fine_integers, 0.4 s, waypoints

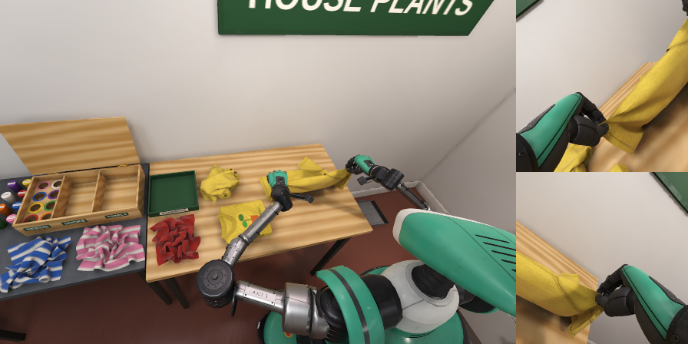R 552 -158 211, 37 0 -93, 93 1 37, 0, tips 18 47 122, 19 60 127, 5 53 125, -12 50 122, -27 51 109. L 558 168 170, 36 -10 -93, -89 28 -37, 0, tips 16 -45 122, 16 -60 126, 4 -54 124, -12 -50 122, -28 -53 109. Base. Camera 14 484 971, 60 -23 -76, -25 -96 10
55241,-15835,21143,19986,20261,3922,0,1762,4710,12201,1868,6006,12667,460,5272,12452,-1218,4965,12171,-2743,5097,10925,55800,16811,16979,-17077,23131,-4359,0,1647,-4524,12190,1600,-5960,12586,390,-5401,12426,-1220,-5008,12163,-2767,-5255,10919,0,0,0

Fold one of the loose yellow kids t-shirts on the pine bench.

51220,-15824,17851,20239,21165,3025,34,1938,7162,10860,1974,3680,11726,493,4506,12038,-1219,4960,12172,-2737,5093,10926,52040,16730,13786,-17332,23856,-3274,0,1954,-7066,10800,1936,-3797,11697,460,-4640,12040,-1220,-5002,12164,-2759,-5252,10920,18,-10,-3
